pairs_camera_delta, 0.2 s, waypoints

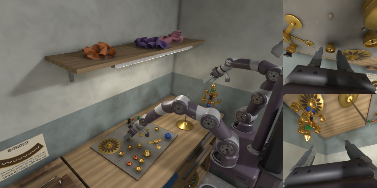R 530 -106 1324, -35 49 80, -83 22 -50, 94. L -99 300 1223, -55 59 59, -46 37 -80, 45. Base. Camera 843, 2 -90 -43

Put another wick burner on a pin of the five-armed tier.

R: position x=+0 y=+0 z=+0 | L: position x=+1 y=+1 z=+0 | base forward=+0 left=+0 turn_left=+0.0
